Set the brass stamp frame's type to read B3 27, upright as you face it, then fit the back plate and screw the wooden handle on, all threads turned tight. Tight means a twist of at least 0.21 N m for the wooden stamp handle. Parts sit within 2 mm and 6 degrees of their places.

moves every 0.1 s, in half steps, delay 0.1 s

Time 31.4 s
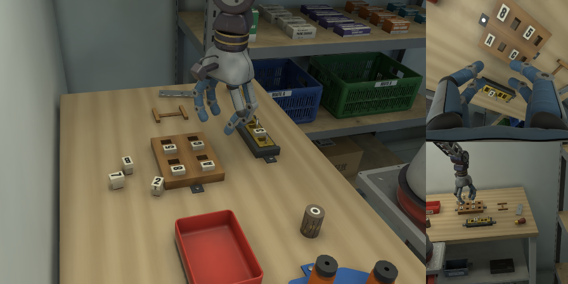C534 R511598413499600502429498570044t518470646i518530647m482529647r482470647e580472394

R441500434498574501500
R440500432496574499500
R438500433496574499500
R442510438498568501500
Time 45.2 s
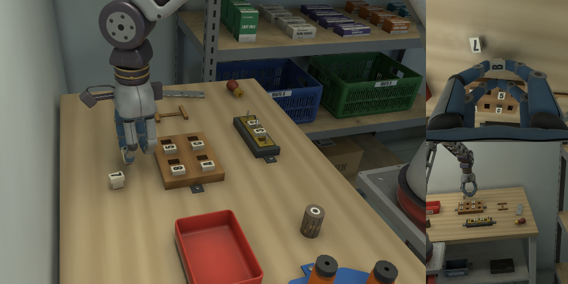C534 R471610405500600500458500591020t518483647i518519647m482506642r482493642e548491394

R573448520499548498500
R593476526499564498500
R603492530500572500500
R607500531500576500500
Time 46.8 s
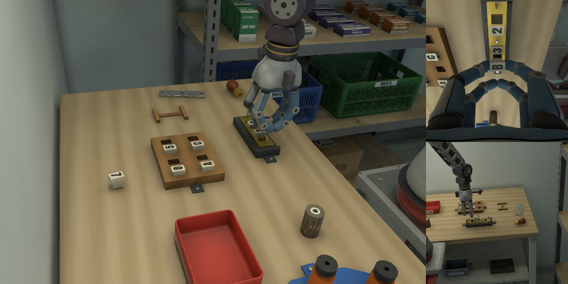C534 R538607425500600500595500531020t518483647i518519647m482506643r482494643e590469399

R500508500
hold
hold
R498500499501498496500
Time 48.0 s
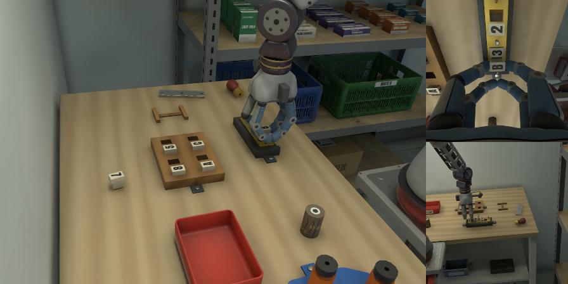C534 R538612425505600502595495532020t518483647i518519647m482506643r482494643e584471400

R500518500
hold
hold
hold
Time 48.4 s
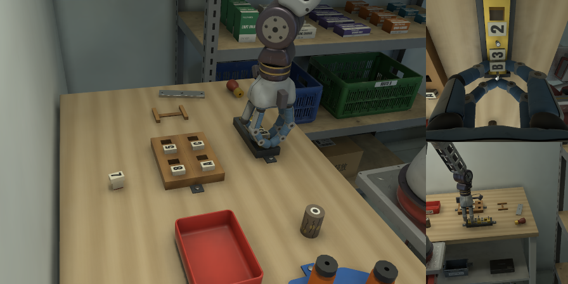C534 R538615425505600502595495532020t518483647i518519647m482506643r482494643e582472402

Rt500507498i500490497m500498499r500502499
Rt500501500i500499500m500499500r500501500
Rt500499500i500501500m500501500r500499500
hold
Rt500499500i500500499m500501500r500499500
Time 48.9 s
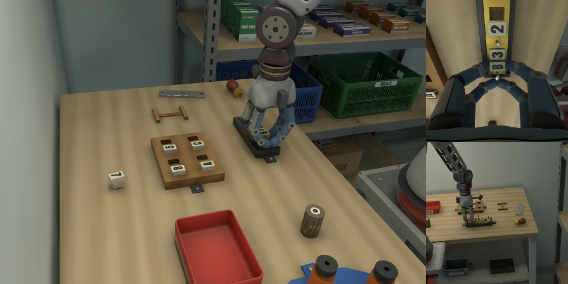C534 R538615425504600502595495532023t518482647i518521648m482507643r482493643e582472402

Ri500501500m500502500r500498500
Rt500495499i500505499m500506500r500494500
Rt500492499i500507499m500513502r500487502
Rt500490499i500509499m500517503r500482503
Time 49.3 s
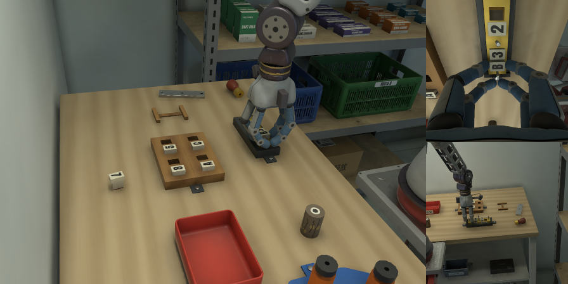C534 R538615425504600502595495532027t518480647i518523647m482510643r482491643e582472402

Ri500506500m500516503r500484503
Rt500497500i500503500
Rr500495501
R500490500
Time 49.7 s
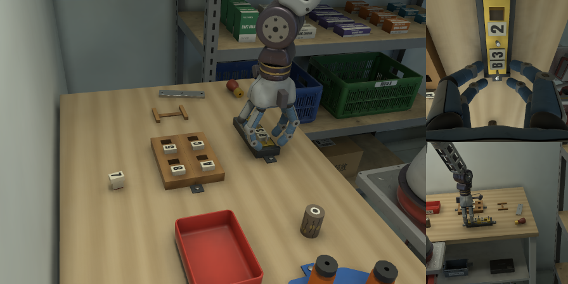C534 R538615425504600502595495532044t518470646i518530646m482527646r482473646e582472402

R500472500m500502500
R495446497r500499500
R488422493
R465424481498498501500
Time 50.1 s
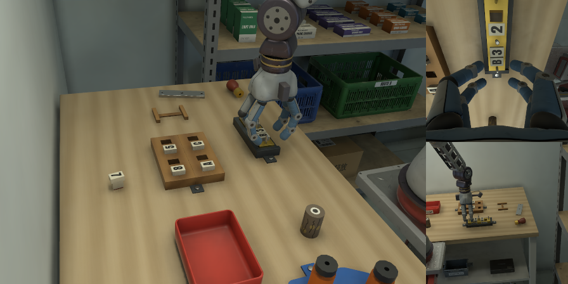C534 R538609425504600502595495532044t518470646i518530646m482530646r482471646e586470399

R433452466498496501500
R409480452498494501500i500499500
R401494448499494502500
R401498448499494502500
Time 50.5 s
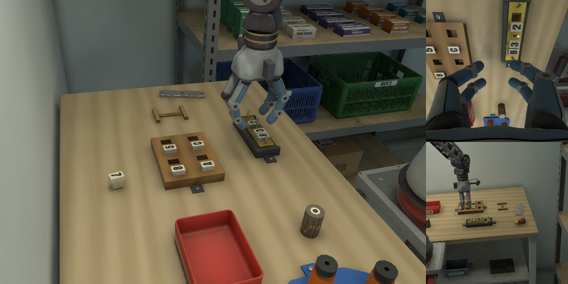C534 R525598418504600502594496534044t518470646i518530646m482530646r482470646e588469395

R401502448499494502500
R401500448499492502500
R401500448499492502500
R401500448499494502500
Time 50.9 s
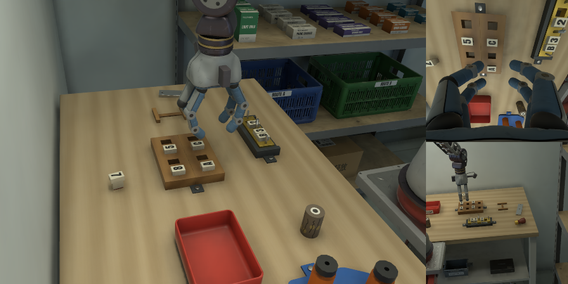C534 R505598408503600501592497539044t518470646i518530646m482530646r482470646e574474393

R401500448499494502500
R401500448499494502500
R401500448499494502500
R407510453499494502500
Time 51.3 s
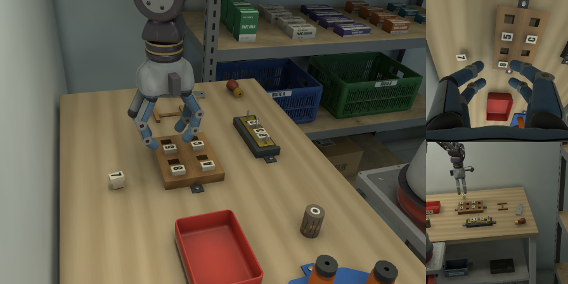C534 R484598397502600501590498543044t518470646i518530646m482530646r482470646e561481389

R417526458499494502500
R439540470499496502500
R470542484499498502500
R493532496
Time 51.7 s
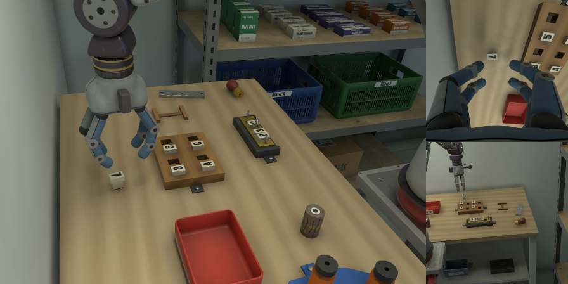C534 R467602388501600500589499546044t518470646i518530646m482530646r482470646e548491386

hold
R500504500
hold
hold
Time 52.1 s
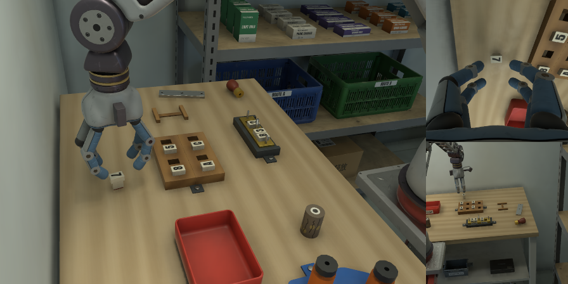C534 R466607387500600500589500547044t518470646i518530646m482530646r482470646e546493386

R502512499
R501526498
R501540498
R501544498
R502540499
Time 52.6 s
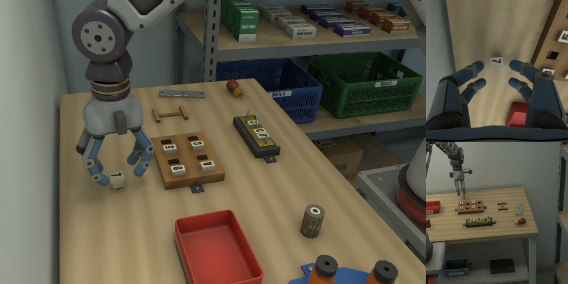C534 R466611387500600500589500546044t518470646i518530646m482530646r482470646e544494386

R500528500
R498514501
hold
hold
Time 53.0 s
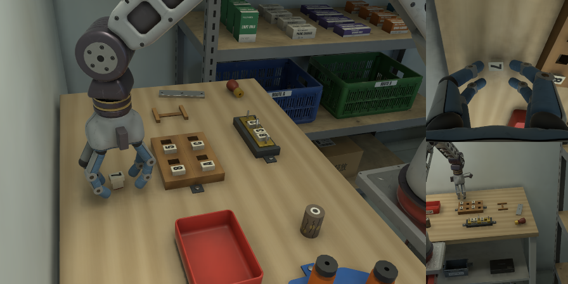C534 R466617387500600500589500547044t518470646i518530646m482530646r482470646e541497386

hold
R502500499t500503500i500497500m500497500r500503500
Rt500507500i500493500m500494500r500507500
R502502499t500510500i500490500m500491500r500510500
R500502500500498500500t500511500i500489500m500489500r500511500
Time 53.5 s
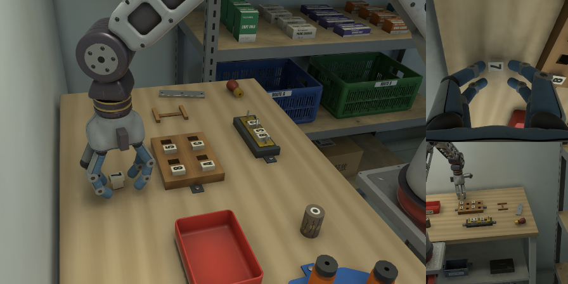C534 R466618387500600500589500546035t518475646i518526646m482526646r482474646e541497386

Rt500507500i500490500m500489500r500510500
Rt500502500i500499500m500496500r500505500
Rt500499499i500501499m500496500r500504500
R500498500t500505499i500494498m500497499r500503499
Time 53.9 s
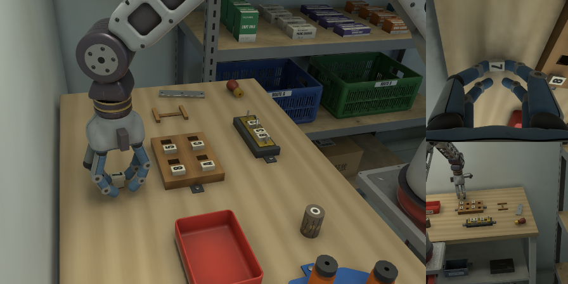C534 R466618387500600500588500547024t518481647i518520647m482517646r482484647e541497386

R500484500t500509497i500486496m500491497r500509496
R500462500t500513496i500481494m500486494r500514494
R502434499t500513495i500481493
R505416503500494500500t500514495r500508497
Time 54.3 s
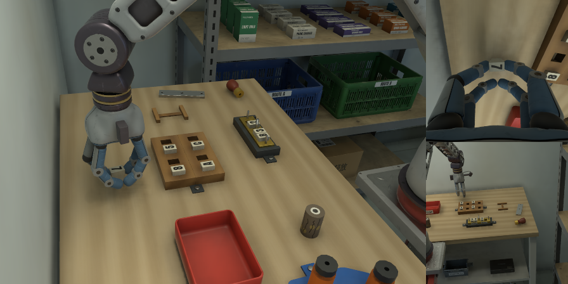C534 R466613387500600500588500547021t518482647i518518646m482507643r482494643e543495386

R522422518500474500500
R542442537500454500500
R559468549500438500500
R564488554500430500500
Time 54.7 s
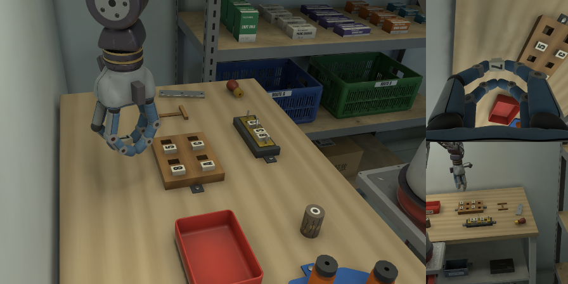C534 R472598392500600500575500566020t518482647i518518646m482507643r482495643e552487387

R565500558499426498500
R563500558502426499500
R561502559502426499500
R559500560500426500500
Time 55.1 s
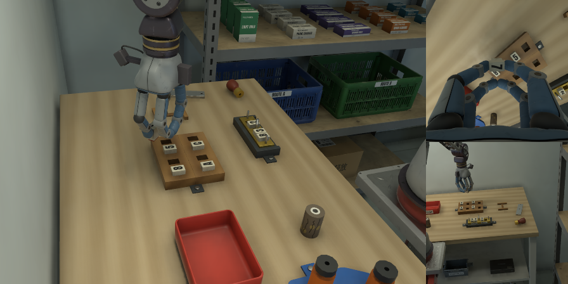C534 R486598404500600500532500595020t518482647i518518646m482507643r482495643e561481392

R558500560499426498500
R558498560502426499500
R556500561502426499500
R556500561500426500500
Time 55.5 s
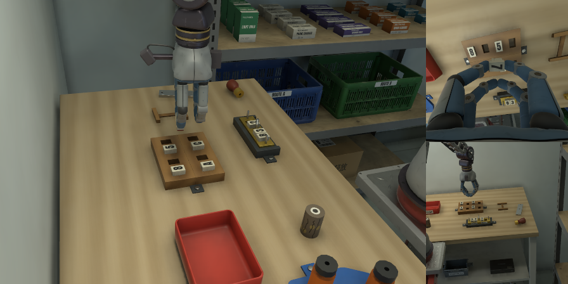C534 R498598416500600500480500598020t518482647i518518646m482507643r482495643e569477397

R551502560500426500500
R551500558502426499500
R550500556502426499500
R550500556500426500500
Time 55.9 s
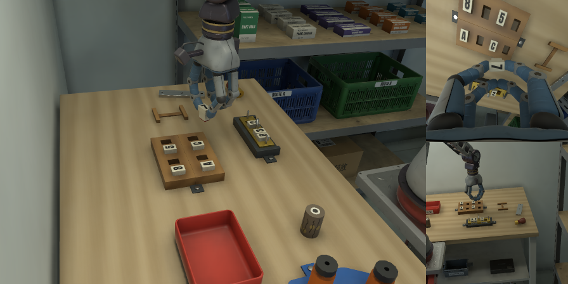C534 R509598429500600500433500574020t518482647i518518646m482507643r482495643e576475401

R548500555500426500500
R547500553502426499500
R547500553502426499500
R546500551502426499500
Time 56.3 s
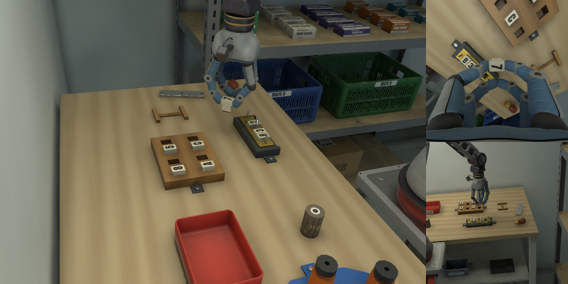C534 R519598440500600500405500530020t518482647i518518646m482507643r482495643e581473404

R546502549502426499500
R543508546501430498500
R533534534499446498500
R521556521500464500500
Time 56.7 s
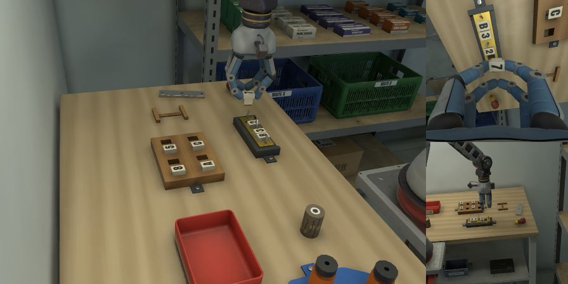C534 R528599450500600500402500480020t518482647i518518646m482507643r482495643e585472408

R509558510
R503542503502494499500
R500522500
hold
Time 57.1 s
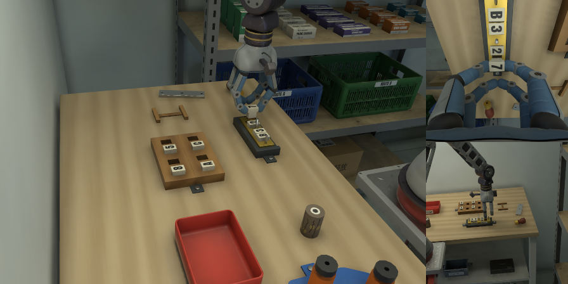C534 R530610452500600500405500469020t518482647i518518646m482507643r482495643e580475413

R500500500
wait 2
R499500498
R499500498499502502500
R499502498
R500506500
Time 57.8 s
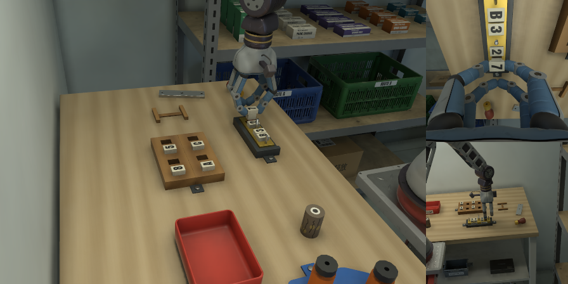C534 R530610451500600500405500470020t518482647i518518646m482507643r482495643e580476413

R500514500
R500520500
R500522500
R500518500
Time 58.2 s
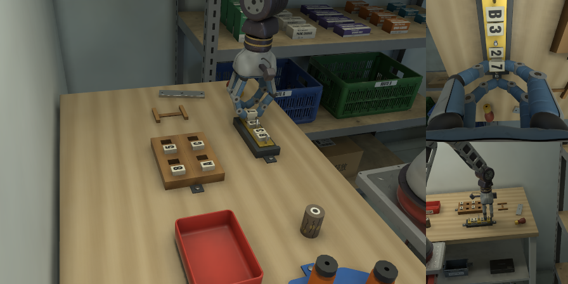C534 R530612451499600500405499470020t518482647i518518646m482507643r482495643e578477414

R500512500
hold
hold
hold
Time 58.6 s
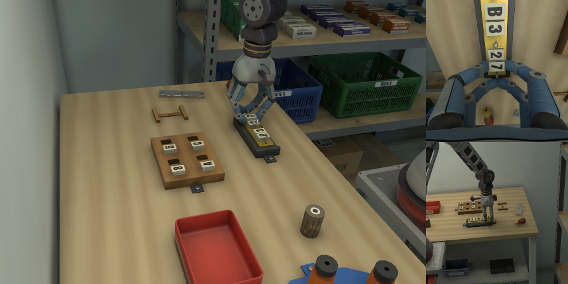C534 R530615451499600500405499470020t518482647i518518646m482507643r482495643e577478416

Rt500507498i500491497m500497499r500503499
Rt500499500i500499500m500499500r500501500
Ri500501500m500501500r500499500
hold
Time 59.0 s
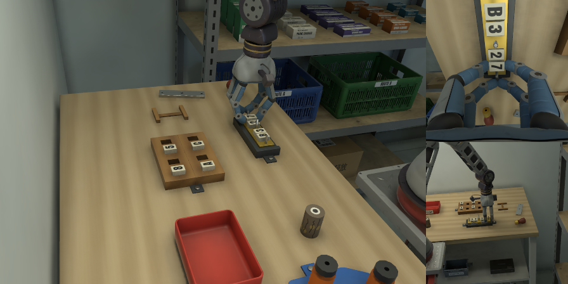C534 R530615451499600500405499470023t518480647i518519647m482508643r482494643e577478416

Rt500500499i500501500m500501500r500499500
Rt500499500m500501500r500499500
Rt500495499i500505499m500505500r500495500
Rt500492500i500508500m500514502r500485502
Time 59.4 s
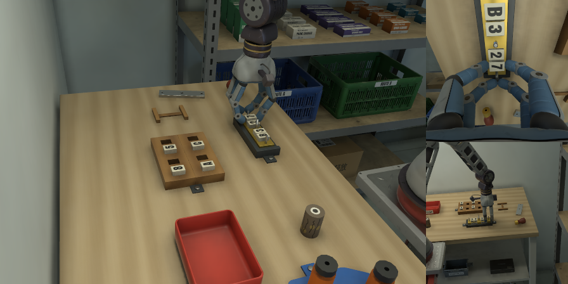C534 R530615451499600500405499470026t518479647i518521647m482509643r482493643e577478416

Rt500491500i500509500m500517503r500481503
Rt500495500i500505500m500514503r500484503
Rm500509502
Rr500495501
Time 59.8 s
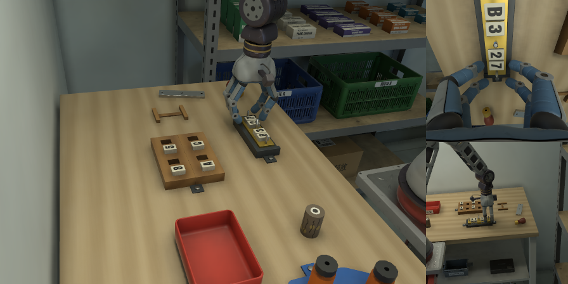C534 R530615451499600500405499470043t518470647i518529647m482525646r482475646e577478416

R500490500
R500472500
R497444503500498500500m500501500
R492420507500492500500
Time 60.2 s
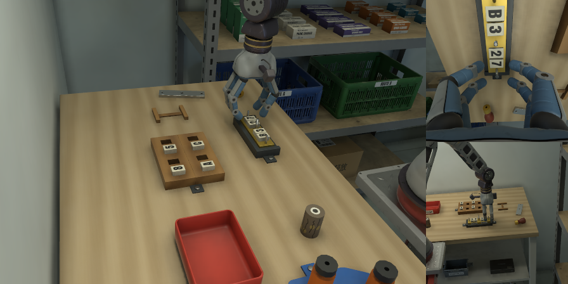C534 R530611451499600500405499470043t518471646i518529646m482528647r482472647e578477414

R473422523500474500500
R445450548500450500500
R424480566501432498500
R417494573501424498500
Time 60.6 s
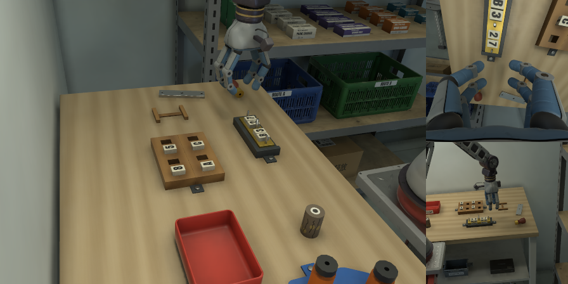C534 R522598458499600500415499447043t518470646i518529646m482529647r482471647e582475412

R415500571500422500500
R415502573501422502500
R415500573501424502500
R417500573502424499500
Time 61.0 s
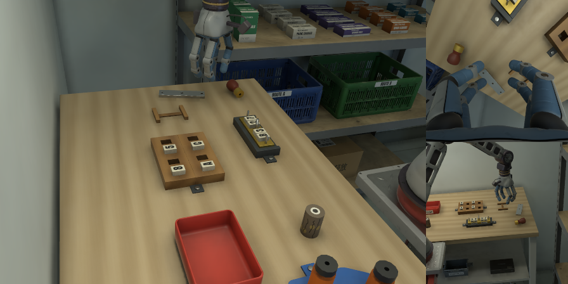C534 R504598473500600500456500410043t518470646i518529646m482529647r482471647e569484422

R422512567502428499500
R431530556501436502500
R451542540501454502500
R477544519
